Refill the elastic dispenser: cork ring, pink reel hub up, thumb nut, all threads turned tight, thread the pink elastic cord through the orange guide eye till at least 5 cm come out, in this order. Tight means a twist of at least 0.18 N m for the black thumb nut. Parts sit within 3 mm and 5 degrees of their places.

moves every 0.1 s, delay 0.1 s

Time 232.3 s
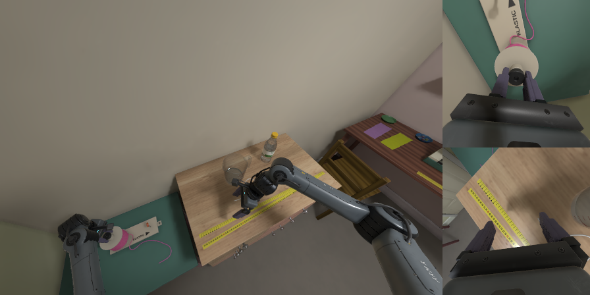C550 R519673310454589493506511599094e611609275 L362711284500600500486500401032e423648218

L499500499500555500500
L499500499500556500500
L499500499500555500500
L499500499500555501500e487495499
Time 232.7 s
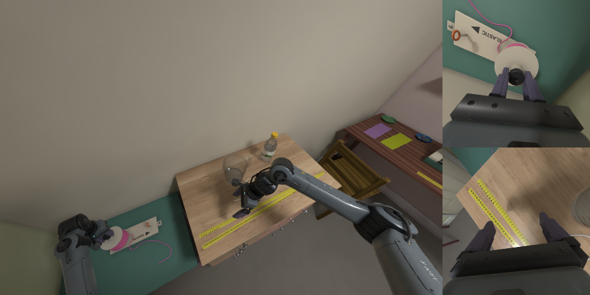C550 R519673310454589493506511599094e611609275 L362711284500600500417500444032e421647217

L499500499500555500500
L499500499500555500500
L499500499500555501500
L499500499500555501500
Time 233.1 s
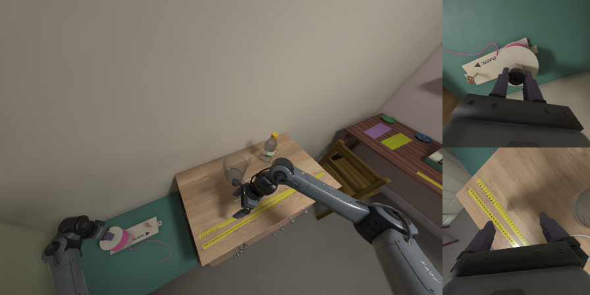C550 R519673310454589493506511599094e611609275 L362711284500600500403500524032e416645217

L499500499500555500500
L499500499500555501500
L499500499500553501500
L499500499500547500509
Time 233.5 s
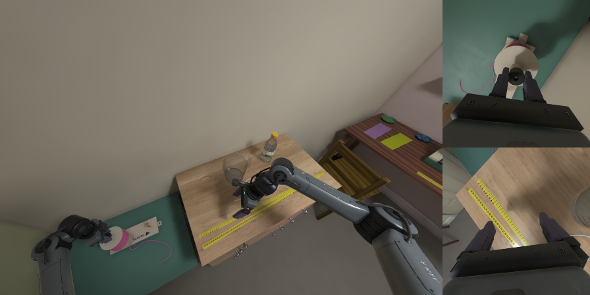C550 R519673310454589493506511599094e611609275 L362711284500600500452500588032e407641218

L499500499500528501500
L499500499500510501500
hold
hold
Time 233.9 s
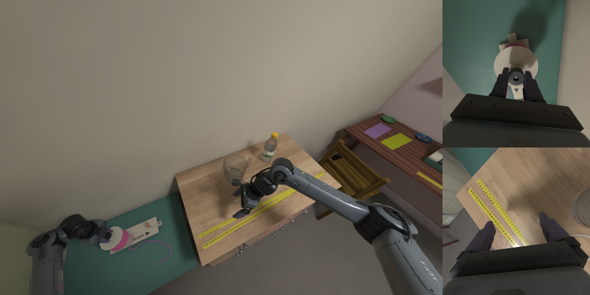C550 R519673310454589493506511599094e611609275 L362711284500600500495500600032e402638218

hold
L501500500500498500500
L501500500500488500500
L500500500500476500500
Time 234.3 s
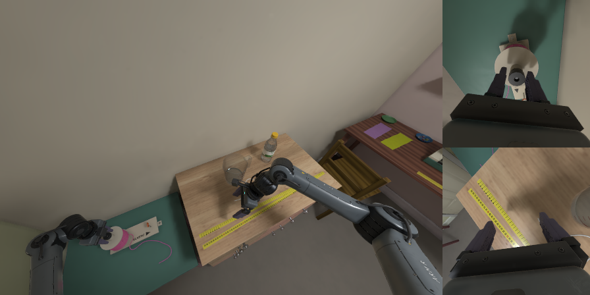C550 R519673310454589493506511599094e611609275 L362711284500600500494500600041e402638217

L500501500500462500500e517510501
L500501501500451500500
L501501500500447500500
L500500500500446500500
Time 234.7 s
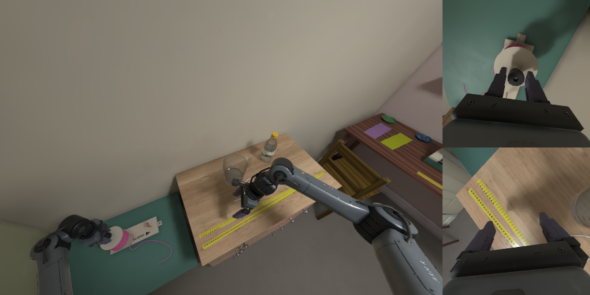C550 R519673310454589493506511599094e611609275 L362711284500600500443500582041e408642218

L500500500500446500500
L500500500499446500500
L500500500499446501500
L500500500500446501500
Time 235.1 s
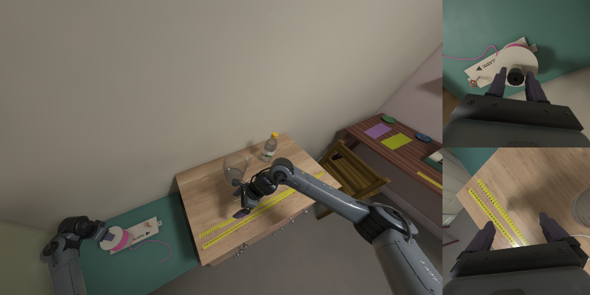C550 R519673310454589493506511599094e611609275 L362711284501600500401501512041e416645218

L501500500500447501500
L500500500500447500500
L500500500500446500500
L500500500500446501500
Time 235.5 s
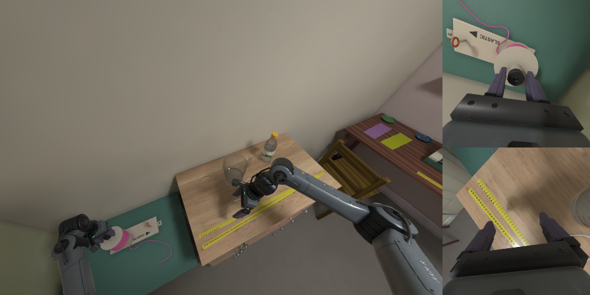C550 R519673310454589493506511599094e611609275 L362711284500600500424500435041e421647217

L500500500500446501500
L500500500500446500500
L499499500500446500500
L499500500500446500500
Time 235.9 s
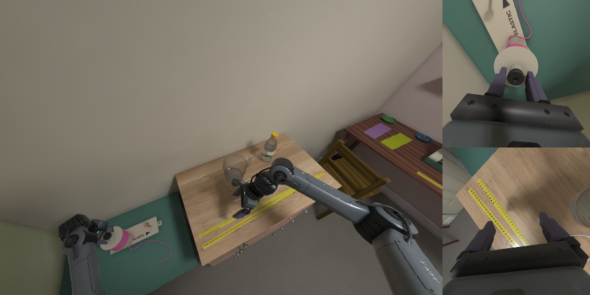C550 R519673310454589493506511599094e611609275 L362711284500600500498500400041e423648218

L500500500500446500500
L500500500500448500500
L500500500499458500500
L500500500499470500500
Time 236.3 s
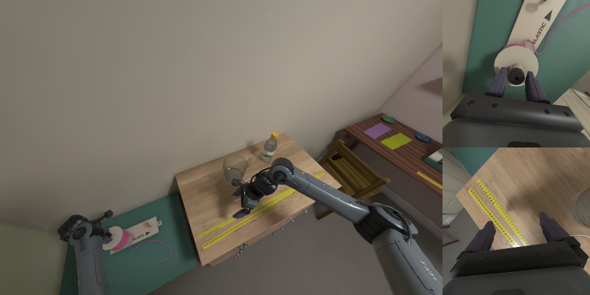C550 R519673310454589493506511599094e611609275 L361711284500600501572500431041e424647222

L500499500500484501500
L500500500
hold
L500500500500501500488
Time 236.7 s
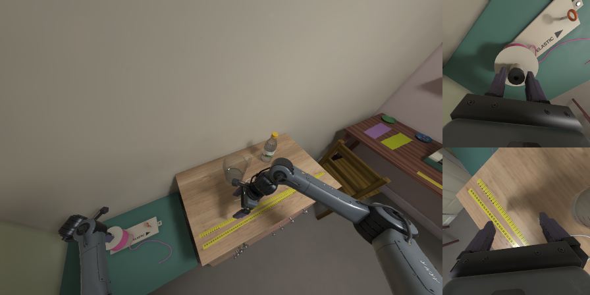C550 R519673310454589493506511599094e611609275 L362711284500600500589500454041e424646224

L500500500
hold
hold
hold
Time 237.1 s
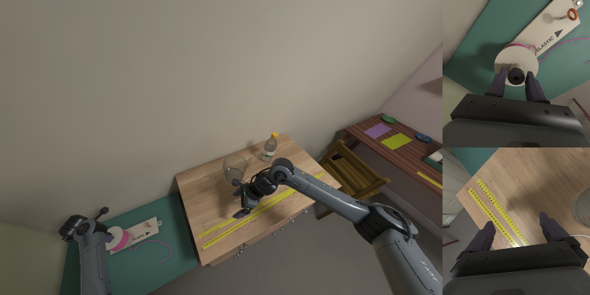C550 R519673310454589493506511599094e611609275 L362711284500600500589500454038e424646224

hold
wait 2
L500500500500516500500
L500500500500533500500
L500500500500544500500
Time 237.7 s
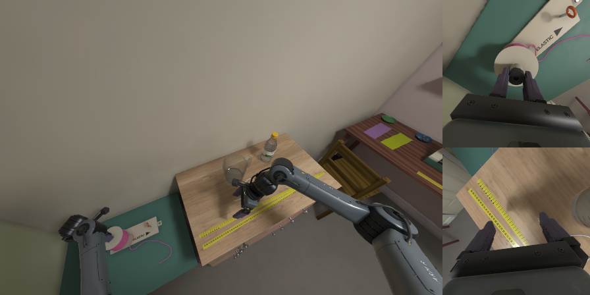C550 R519673310454589493506511599094e611609275 L362711284500600500584500445032e424646223

L500500500500551500500
L500500500500554500500
L500500500499554500500
L500500500499554500500
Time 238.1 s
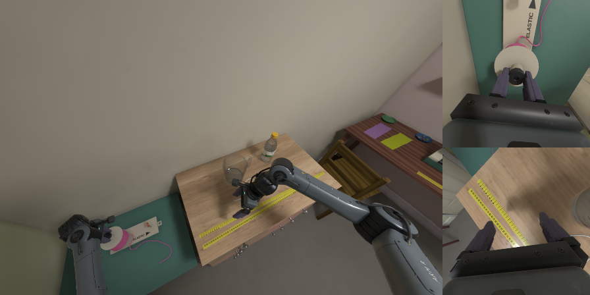C550 R519673310454589493506511599094e611609275 L361711284500600500524500403032e424648219

L500500499500554500500
L500500499500554500500
L500500499499554500500
L500500499499554500500
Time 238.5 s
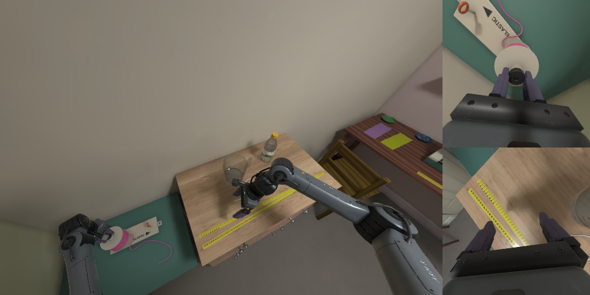C550 R519673310454589493506511599094e611609275 L361711284500600500444500417032e422648217

L500500499500554500500
L500500498500554500500
L500500498499554500500
L499500498499554500500e483493501
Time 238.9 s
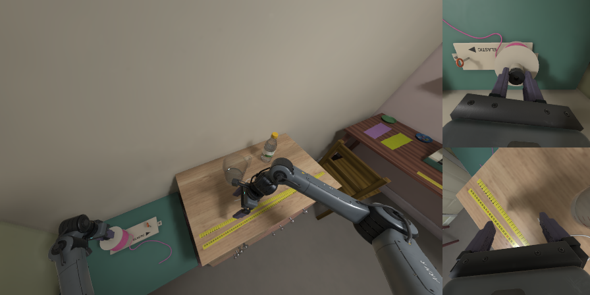C550 R519673310454589493506511599094e611609275 L362711284500600501401500486032e419647217

L499500498500554500500
L499500498500554500500
L499500498499552501500
L498500498499542501500
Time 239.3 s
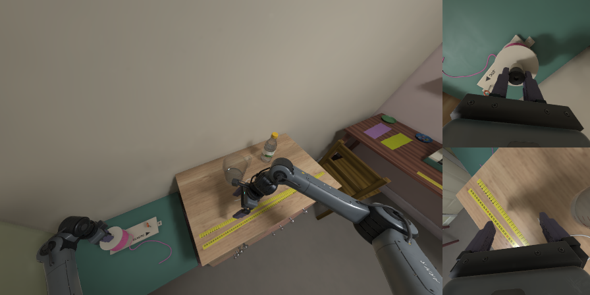C550 R519673310454589493506511599094e611609275 L362711284501600501423500564032e412643218

L498500499500530500500
L499500499500517500500
hold
hold
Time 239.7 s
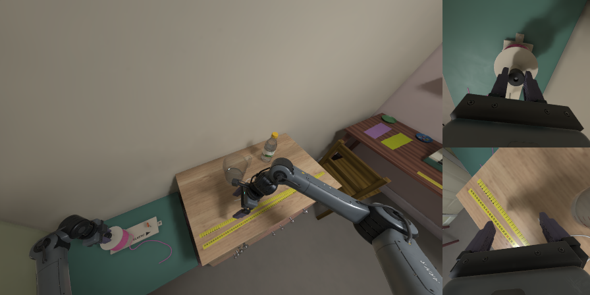C550 R519673310454589493506511599094e611609275 L361711284500600500460500592033e406640218

L501500500500501500512
hold
hold
hold
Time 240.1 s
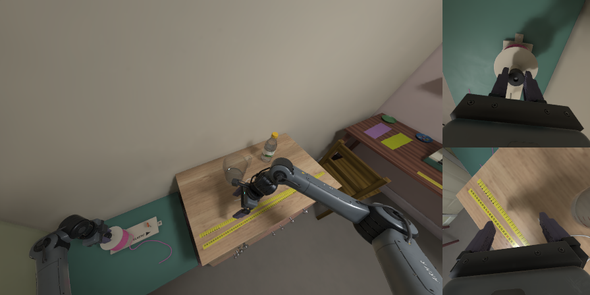C550 R519673310454589493506511599094e611609275 L362711284500600500462500592040e406640218

L500498500
L499490500
L502482500500499500481e512503508
L515484499500495500500e530513507
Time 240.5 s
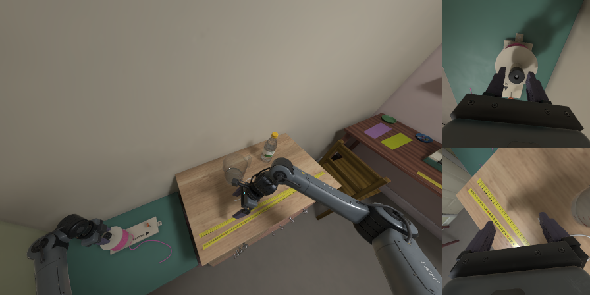C550 R519673310454589493506511599094e611609275 L361708284500600500462500592045e407641218

L530492495500491500500e543519503
L540503490499488500500e545519495
L544509489499486500500
L546511490500485500500
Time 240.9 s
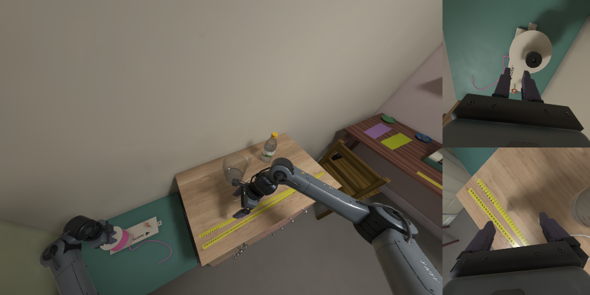C550 R519673310454589493506511599094e611609275 L375706281500600500449500586026e423647219

L547512490500485500500
L547512490500485500500
L547511491500486499500
L547511491500486499500
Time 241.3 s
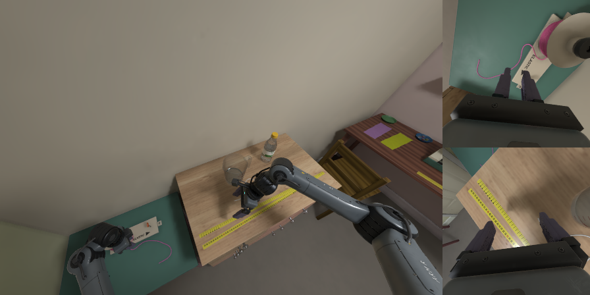C550 R519673310454589493506511599094e611609275 L396711277499600500430499572026e439653209

L546511491500485500500
L545511490499485500500
L546512490500486500500
L545516491500486500500
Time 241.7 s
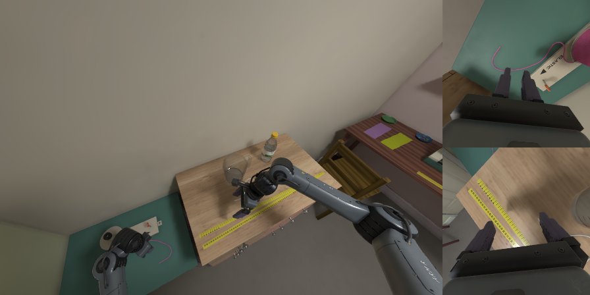C550 R519673310454589493506511599094e611609275 L417716273500600500416500554026e448656197

L541521491500486499500
L530529494501487499500
L520535496500490500500
L509531497500493500500
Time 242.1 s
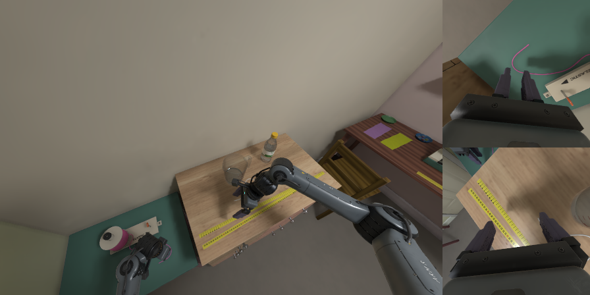C550 R519673310454589493506511599094e611609275 L433727269500600500407500536026e443655185

L502522500
L499512500500499499500
L499504500500499500500
hold
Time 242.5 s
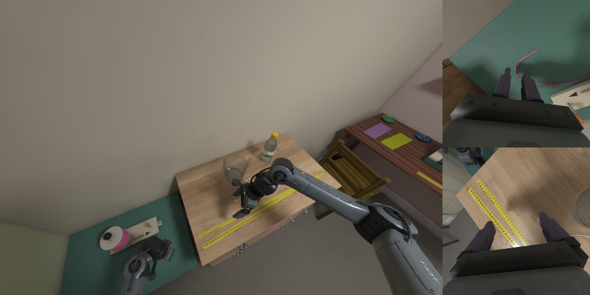C550 R519673310454589493506511599094e611609275 L434735269500600499405500531026e437655185

hold
L501508500500501500491
L501517500
L500518500
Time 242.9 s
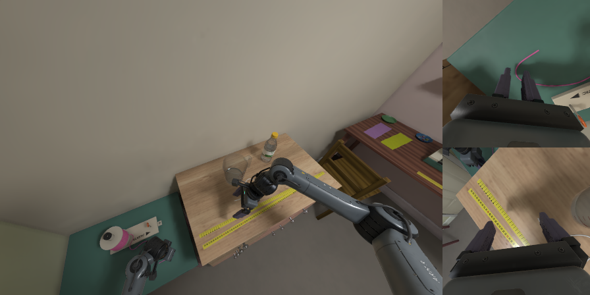C550 R519673310454589493506511599094e611609275 L435738269500600500405500531026e435655186

L500515500
L500509500
hold
hold
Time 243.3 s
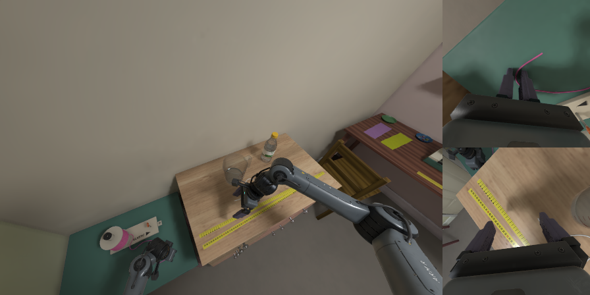C550 R519673310454589493506511599094e611609275 L435743269500600500405500531017e433654187

L500500500500500500483
hold
hold
hold
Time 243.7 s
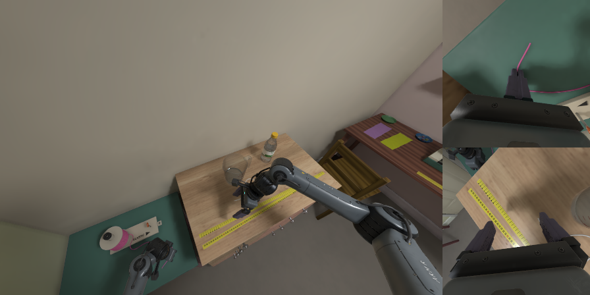C550 R519673310454589493506511599094e611609275 L435743269500600500405500531001e433654187

hold
hold
L500489500501495499500
L497477502501488498500
L487470505501476496500
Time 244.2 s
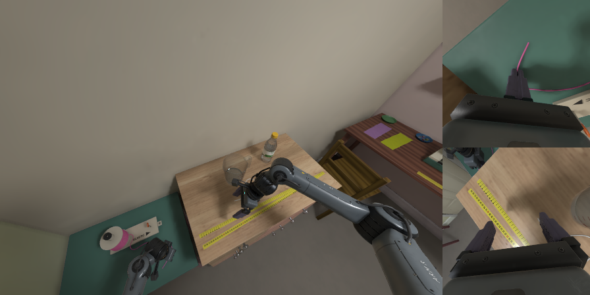C550 R519673310454589493506511599094e611609275 L434740269501600501403501526001e434655186

L475467510501464495500
L465474510500456493500
L460482512499453492500
L458484514497452492500
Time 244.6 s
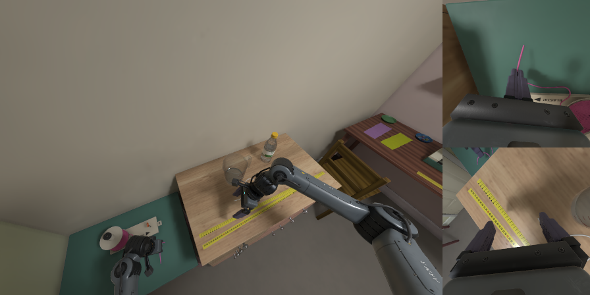C550 R519673310454589493506511599094e611609275 L422727273509599504405510469001e449656189

L456484515496451491500
L456484515495452491500
L457484515494453490500
L457483516493453490500
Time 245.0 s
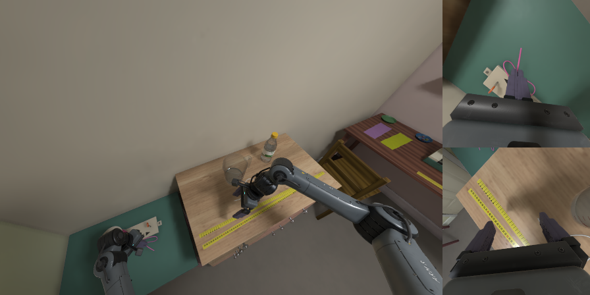C550 R519673310454589493506511599094e611609275 L403721279519598508453516413001e453654207

L459482518492453490500
L468479527491457490500
L479480534492463490500
L486500527494474493500
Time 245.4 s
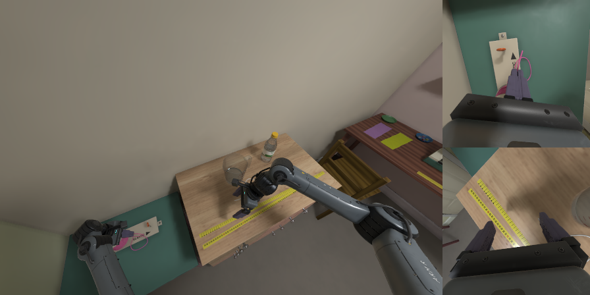C550 R519673310454589493506511599094e611609275 L388712289528595513521507403001e443650223

L491523513496485496500
L494529502498492499500
L496523499
L498513500
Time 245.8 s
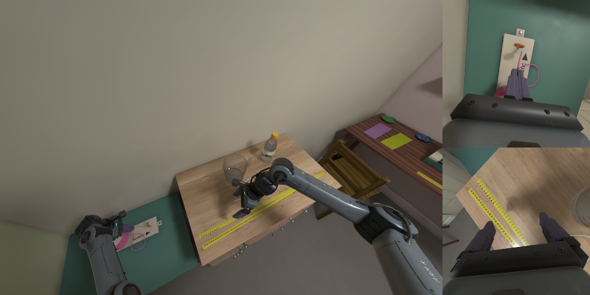C550 R519673310454589493506511599094e611609275 L384720294531594514543500410001e434645231

L500504500500500500500
hold
hold
hold
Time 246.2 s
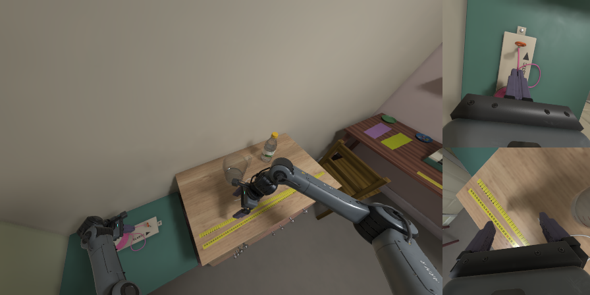C550 R519673310454589493506511599094e611609275 L383722294531594514543500410001e433645231

hold
hold
hold
hold
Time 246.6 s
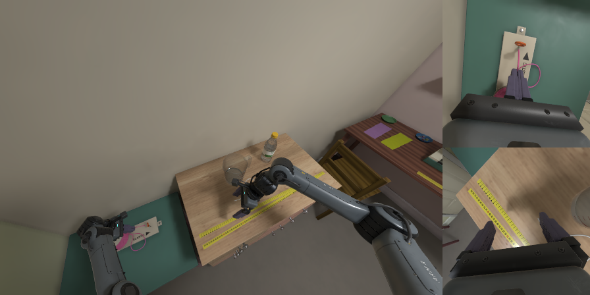C550 R519673310454589493506511599094e611609275 L383722294531594514543500409001e433645231

hold
hold
hold
hold
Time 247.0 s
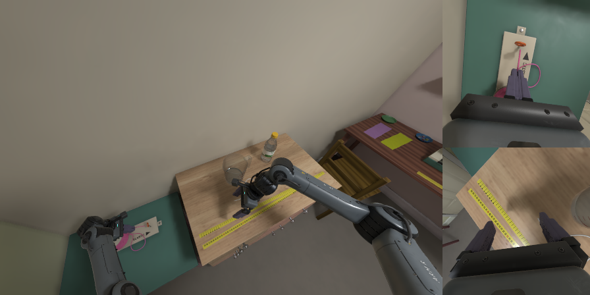C550 R519673310454589493506511599094e611609275 L383722294531594514543500409001e433645231

hold
hold
hold
hold
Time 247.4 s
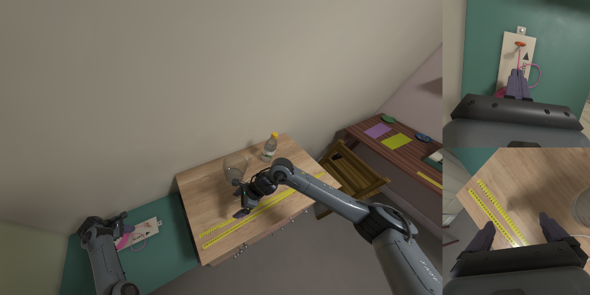C550 R519673310454589493506511599094e611609275 L383722294531594514543500409001e433645231

hold
hold
L502502501
L504504503
L508504504
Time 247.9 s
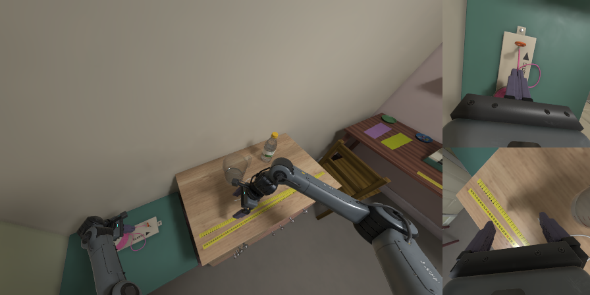C550 R519673310454589493506511599094e611609275 L384722294531594514543500409001e433645231

L509503505
L509506504
L509509504
L509510503
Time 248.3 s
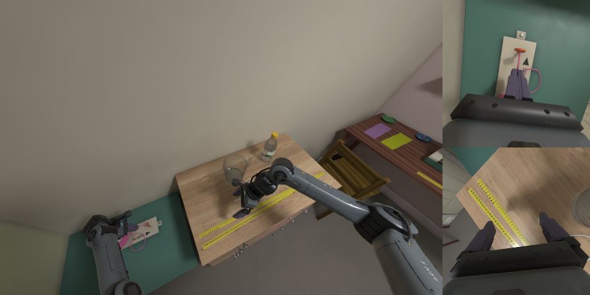C550 R519673310454589493506511599094e611609275 L387725296531594514543500409001e435645231

L508510504
L509509504
L510508505
L511508505
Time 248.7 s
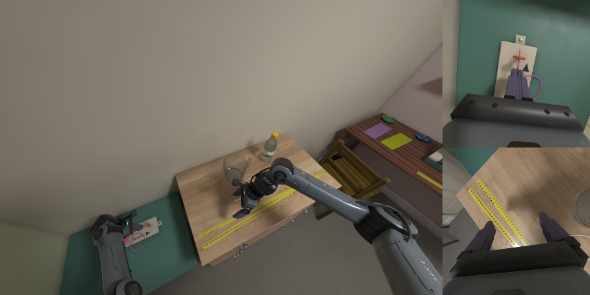C550 R519673310454589493506511599094e611609275 L391729298531594514542500409001e436644232

L509506504
L505503502
hold
hold
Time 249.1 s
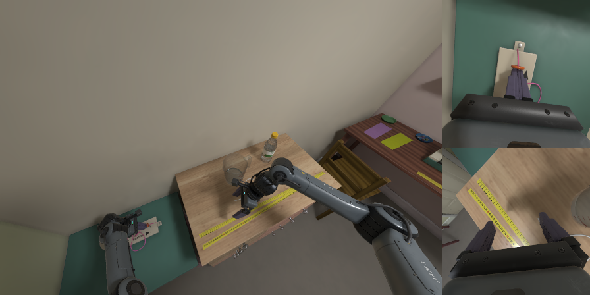C550 R519673310454589493506511599094e611609275 L395732300531594514543500409001e437644233

hold
hold
hold
hold
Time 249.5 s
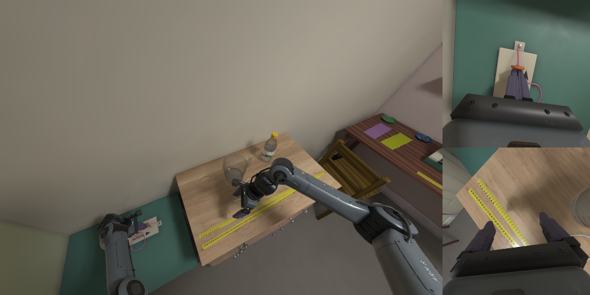C550 R519673310454589493506511599094e611609275 L395732299531594514543500409001e437644233

L500500500500500500519
hold
hold
hold
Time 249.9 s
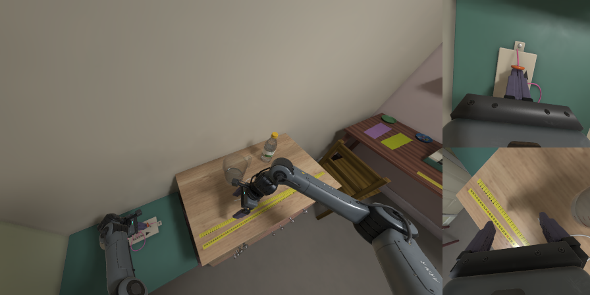C550 R519673310454589493506511599094e611609275 L395732299531594514543500409001e437644233

hold
hold
L500499500500500500524
L499493500499500503500
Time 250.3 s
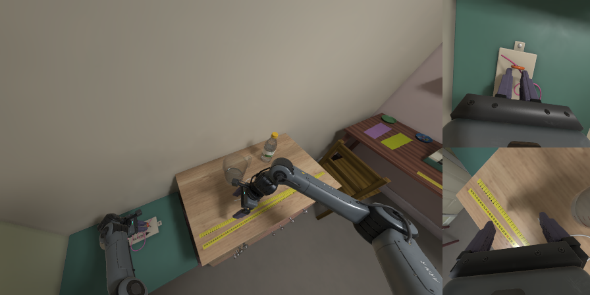C550 R519673310454589493506511599094e611609275 L395732299531594514543500409020e437644233

L499485499497500506500
L501480500495500509500
L503479502495500512500
L512486506494500513500
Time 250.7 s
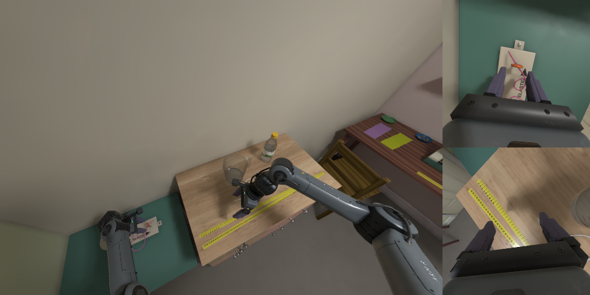C550 R519673310454589493506511599094e611609275 L395726299523597510543500410044e440646229

L520496509494500513500
L519501509495500511500e495503491
L514501506496500508500
L506500503498500504500
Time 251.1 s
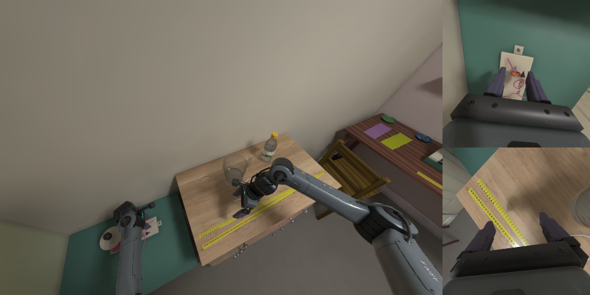C550 R519673310454589493506511599094e611609275 L402722303504600502543500410044e440649224

hold
L500500500500500500500
hold
hold
L497509505500500500497
